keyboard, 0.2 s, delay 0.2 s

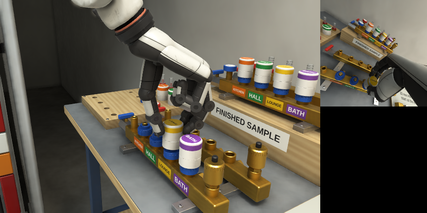R 29 221 500, -1 100 0, 95 1 32, 30, tips 21 39 176, 34 91 178, 8 91 177, -15 61 80, -31 59 72. Base. Camera 1202, 1 34 94, 100 -2 0

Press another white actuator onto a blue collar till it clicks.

> a1 f5 w1 x15
